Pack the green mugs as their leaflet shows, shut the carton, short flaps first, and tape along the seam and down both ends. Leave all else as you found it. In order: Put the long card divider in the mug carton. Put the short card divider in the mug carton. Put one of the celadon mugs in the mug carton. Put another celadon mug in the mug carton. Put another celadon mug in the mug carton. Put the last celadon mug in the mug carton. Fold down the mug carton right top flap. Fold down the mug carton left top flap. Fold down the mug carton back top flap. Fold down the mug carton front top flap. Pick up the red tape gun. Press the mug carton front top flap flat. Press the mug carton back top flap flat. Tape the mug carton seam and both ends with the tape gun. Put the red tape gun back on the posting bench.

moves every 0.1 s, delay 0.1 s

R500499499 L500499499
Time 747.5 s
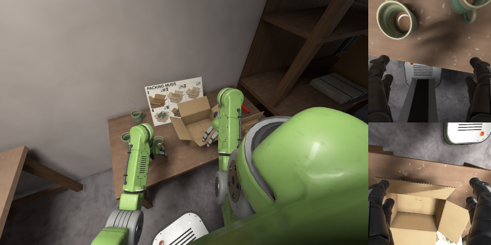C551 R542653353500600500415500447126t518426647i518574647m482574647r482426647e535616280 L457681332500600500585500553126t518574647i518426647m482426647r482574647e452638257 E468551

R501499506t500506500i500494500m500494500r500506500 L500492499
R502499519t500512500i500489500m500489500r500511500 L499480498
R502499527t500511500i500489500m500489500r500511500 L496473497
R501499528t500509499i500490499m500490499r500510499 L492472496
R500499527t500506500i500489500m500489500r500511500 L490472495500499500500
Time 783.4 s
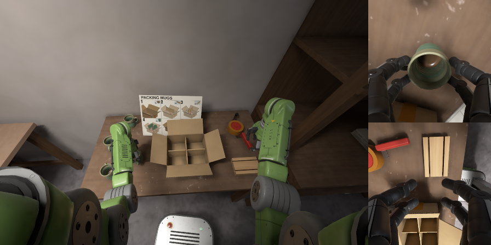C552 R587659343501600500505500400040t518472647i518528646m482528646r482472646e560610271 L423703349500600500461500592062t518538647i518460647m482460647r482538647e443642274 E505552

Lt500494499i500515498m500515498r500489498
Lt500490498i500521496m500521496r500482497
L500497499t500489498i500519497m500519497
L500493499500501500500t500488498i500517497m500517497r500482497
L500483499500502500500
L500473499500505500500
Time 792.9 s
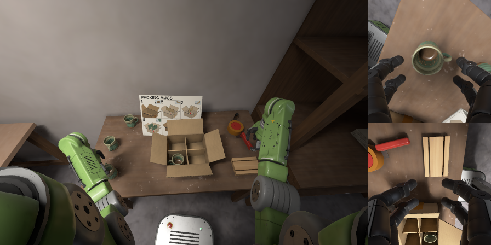C552 R587659343501600500505500400040t518472647i518528646m482528646r482472646e560610271 L387690325500600500445500583086t519551646i518449646m482449646r482551646e436639267 E505552

hold
hold
hold
L501508498t500492500i500505500m500506500r500494500
L502517498
L503521498t500494500i500505500
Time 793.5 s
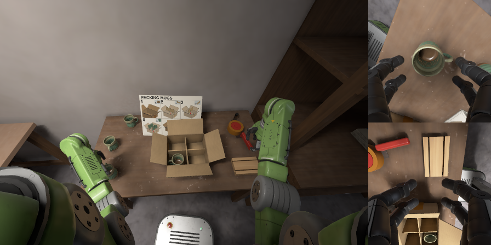C552 R587659343501600500505500400040t518472647i518528646m482528646r482472646e560610271 L387693324500600500445500583079t519547646i518452646m482452646r482548646e436639266 E505552

L502519499t500499500i500505500m500505500r500495500
L501518499i500505500m500505500r500495500
L500515499i500505500m500505500r500495500
L501509499t500495500i500505500m500505500r500495500
Li500505500m500505500r500495500
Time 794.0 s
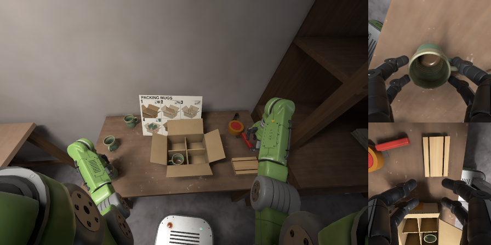C552 R587659343501600500505500400040t518472647i518528646m482528646r482472646e560610271 L388703324500600500445500583069t519544646i518459646m482459646r482541646e437641266 E505552

Lt500495500i500505500m500505500r500495500
Lt500495500i500500501m500500501r500499500
L500499499500501500500t500495500i500499500m500499500
Lt500497499i500507499m500507499r500494499
Lt500493499i500516497m500515497r500487498
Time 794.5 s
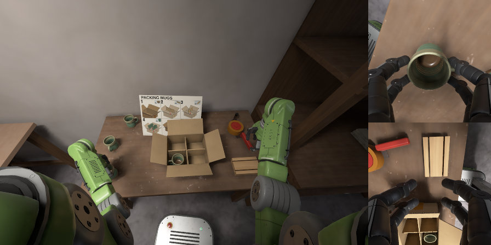C552 R587659343501600500505500400040t518472647i518528646m482528646r482472646e560610271 L388703324500600500445500584062t519538647i518460647m482460647r482539646e437641265 E505552

Lt500489498i500521496m500521496r500482497
Li500519497m500519497
Li500517497m500517497r500482497
hold
L500498499
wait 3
L501496499
L501492499
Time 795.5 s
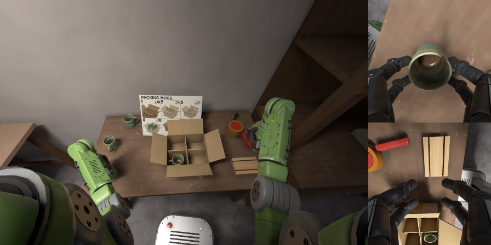C552 R587659343501600500505500400040t518472647i518528646m482528646r482472646e560610271 L388703324500600500445500584059t519538646i518463646m482463646r482538646e437641265 E505552

L501482499500502500500
L500471499500504500500
L500456500500510501500
L501445501500517500500
L502439506500522500500
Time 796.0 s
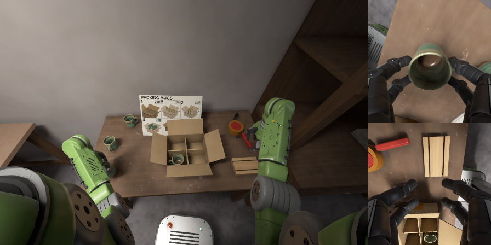C552 R587659343501600500505500400040t518472647i518528646m482528646r482472646e560610271 L388691324499600500452500587059t519538646i518463646m482463646r482538646e437639265 E505552

L505439513500524500500
L516444521500527499500
L529454526499528499500
L544468530499527500500
L555480531500525500500
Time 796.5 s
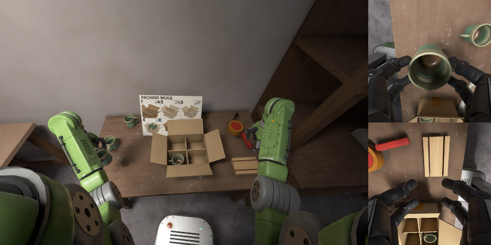C552 R587659343501600500505500400040t518472647i518528646m482528646r482472646e561610271 L394662333500600500495500600059t519538646i518463646m482463646r482538646e435625272 E505552

L563490529500523499500
L569496526500522499500
L573499521501521499500
L577499516501521499500
L578499509500521499500
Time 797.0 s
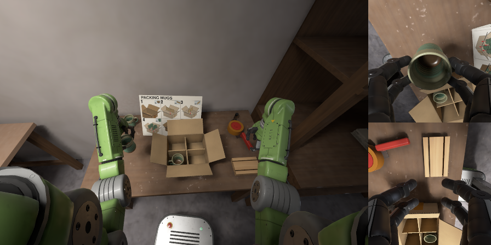C552 R587659343501600500505500400040t518472647i518528646m482528646r482472646e560610271 L427657347499600500537500593059t519538646i518463646m482463646r482538646e444621277 E505552

L578499502500521499500
L575499490501521499500
L572499479501521499500
L567499476500521499500
L563499479500521499500
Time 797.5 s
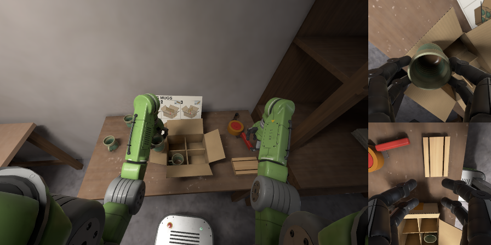C552 R587659342501600500505500400040t518472647i518528646m482528646r482472646e560610271 L467658346499600500569500572059t519538646i518463646m482463646r482538646e455621274 E505552

L561499486500521498500
L561500494500521498500
L561501499500521499500
L558504500500521499500
L549516501500523499500
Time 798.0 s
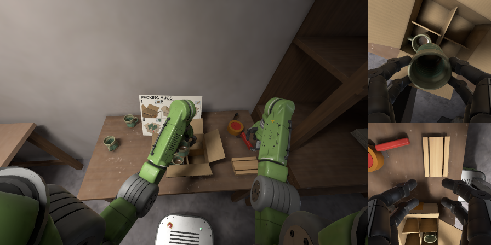C552 R587659343501600500505500400040t518472647i518528646m482528646r482472646e560610271 L500658340499600500591501541059t519538646i518463646m482463646r482538646e465620276 E505552

L537529502500523499500
L521532501500518498500
L507527500501512498500
L499515500
L498504500
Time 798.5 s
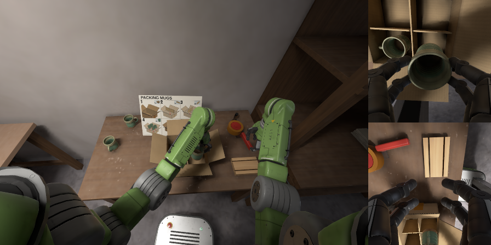C552 R587659342501600500505500400040t518472647i518528646m482528646r482472646e559610271 L517671341499600499600501507059t519538646i518463646m482463646r482538646e472625280 E505552

hold
hold
hold
hold
hold
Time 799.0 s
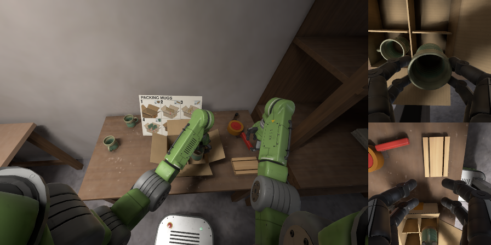C552 R587659343501600500505500400040t518472647i518528646m482528646r482472646e560610271 L517672341500600500600500507059t519538646i518463646m482463646r482538646e472626280 E505552

L498500499
Le499480499
hold
L499498499
hold
L499505499500501500500
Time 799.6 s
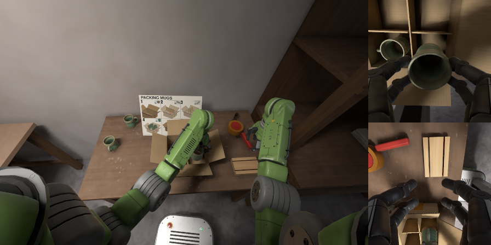C552 R587659343501600500505500400040t518472647i518528646m482528646r482472646e560610271 L517672341500600500600500507059t519538646i518463646m482463646r482538646e472626280 E505552

L499518499500502500500
L499530499500503500500
L500537499500503500500
L500540499500503500500
L499538499
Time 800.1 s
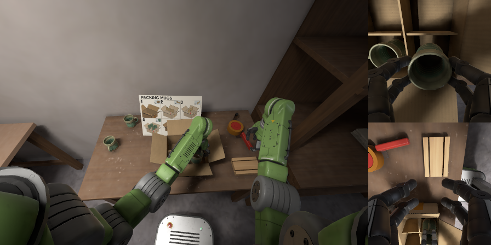C552 R587659343501600500505500400040t518472647i518528646m482528646r482472646e560610271 L517686341499600499600501502059t519538646i518463646m482463646r482538646e472630279 E505552

L499531498501502499500
L499520498
L499513498
L499510499
L499507499
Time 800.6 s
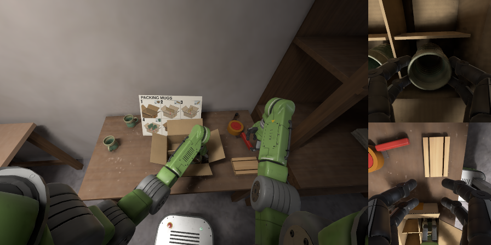C552 R587659343501600500505500400040t518472647i518528646m482528646r482472646e560610271 L517699341500600500600500500059t519538646i518463646m482463646r482538646e471634279 E505552

L499503500
hold
hold
hold
hold
L499499499t500494499i500509499m500508499r500491499
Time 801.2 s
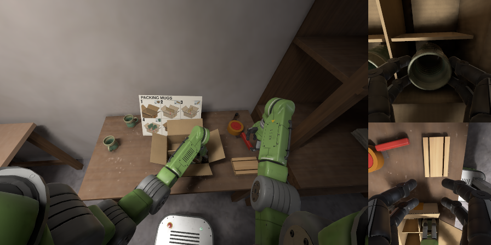C552 R587659343501600500505500400040t518472647i518528646m482528646r482472646e560610271 L517701341500600500600500500059t519538646i518463646m482463646r482538646e471634279 E505552

Lt500501500i500501500m500501500r500499500
Li500499500m500499500r500501500
L499499499t500501500i500498500m500499500r500501500
L499496499t500501500m500499500r500501500
L499491499
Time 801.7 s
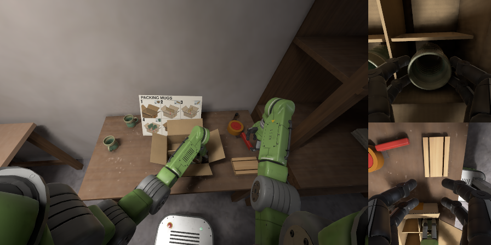C552 R587659343501600500505500400040t518472647i518528646m482528646r482472646e560610271 L517701341500600500600500500063t519540646i518461646m482461646r482540646e471634279 E505552

L499484499
L499479499
L499482499i500499500m500499500
L499491499
hold
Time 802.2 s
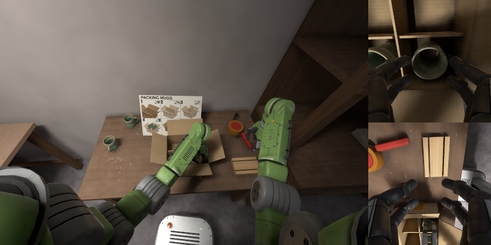C552 R587659343501600500505500400040t518472647i518528646m482528646r482472646e560610271 L517693341500600500600500500064t519540646i518460646m482460646r482540646e471633278 E505552

hold
L499500499
L499493499t500505500i500494500m500494500r500506500
L499481499500498501500t500511500i500489500m500489500r500511500
L496465499500495501500
L491453499500492500500m500494500
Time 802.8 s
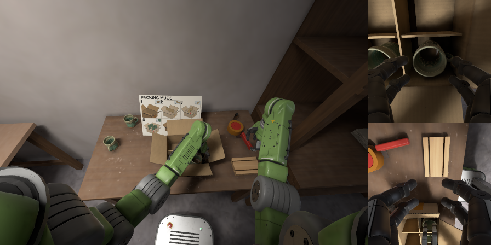C552 R587659343501600500505500400040t518472647i518528646m482528646r482472646e560610271 L517690341500600500600500501075t519545646i518455647m482455646r482545647e471632279 E505552

L480449499499489500500
L466453500499487500500
L452464502499486500500
L442478504499487501500
L438491505499488501500
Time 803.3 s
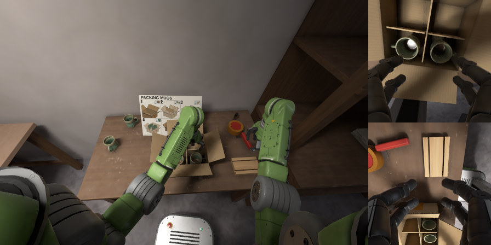C552 R587659343500600500505500400040t518472647i518528646m482528646r482472646e560610271 L504666342501600501598499521086t519551646i518449646m482449646r482551646e466625277 E505552

L436497507499489501500
Re500501501 L436500510499489501500e481493496
L435500513500490501500
L433500512500490501500
L432501508500489501500
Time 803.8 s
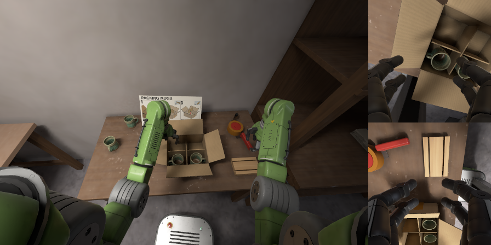C552 R587660343501600500505500400040t518472647i518528646m482528646r482472646e560611271 L471665347501600500592499540086t519551646i518449646m482449646r482551646e455624274 E505552

L431501502500489501500
L431500497500490502500
L432500493500490501500
L434500491500489501500
L437500491500489501500
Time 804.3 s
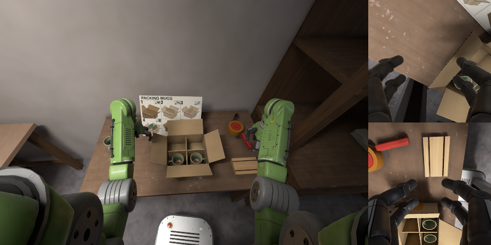C552 R587660343501600500505500400040t518472647i518528646m482528646r482472646e560611271 L436665348501600500582499557086t519551646i518449646m482449646r482551646e447623275 E505552

L441499493500490501500
L450500494500492501500
L463500495500494501500
L478500496500496501500
L490499498
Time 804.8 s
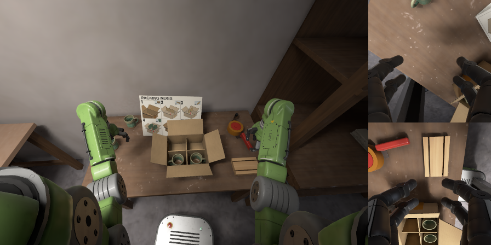C552 R587660343501600500505500400040t518472647i518528646m482528646r482472646e560611271 L408665345501600500572499570086t519551646i518449646m482449646r482551646e438621277 E505552

hold
hold
hold
hold
hold
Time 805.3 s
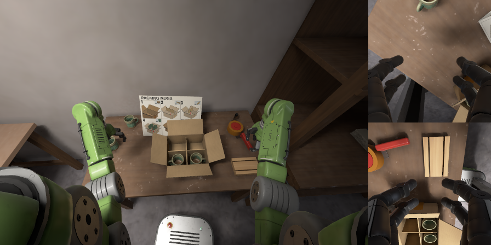C552 R587660343501600500505500400040t518472647i518528646m482528646r482472646e560611271 L406665345500600500571500571086t519551646i518449646m482449646r482551646e437621277 E505552

L501500498
hold
L501499499
hold
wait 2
B506502499
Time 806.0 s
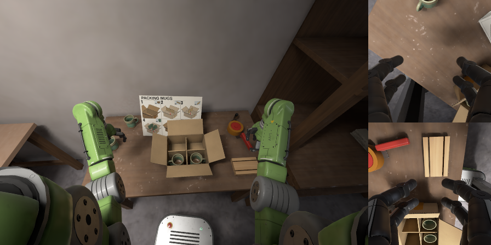C552 R587660343501600500505500400040t518472647i518528646m482528646r482472646e560611271 L406665345500600500571500571086t519551646i518449646m482449646r482551646e437621277 E505552

B516504496
B527507494
B536510492
B544512490
L499502504499500500500 B549513489
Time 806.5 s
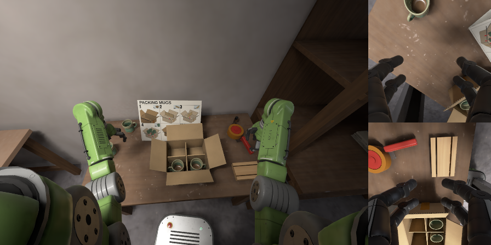C552 R587660344501600501505501400040t518472647i518528646m482528646r482472646e560611271 L406665346500600500571500571086t519551646i518449646m482449646r482551646e437621277 E505552

B551513489
B549512489
B544511490
B537510492
B529508494
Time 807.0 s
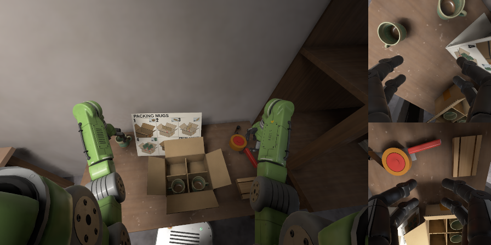C552 R587660342501600500505500400040t518472647i518528646m482528646r482472646e561611268 L406666344500600499571500571086t519551646i518449646m482449646r482551646e438621273 E505552

B518505496
B508502498
L501498496
hold
hold
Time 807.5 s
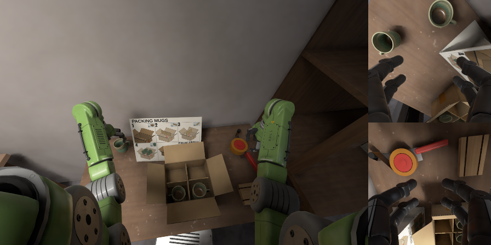C552 R587660342501600500505500400040t518472647i518528646m482528646r482472646e560611270 L406665344500600499571500571086t519551646i518449646m482449646r482551646e438621276 E505552

hold
hold
hold
hold
hold
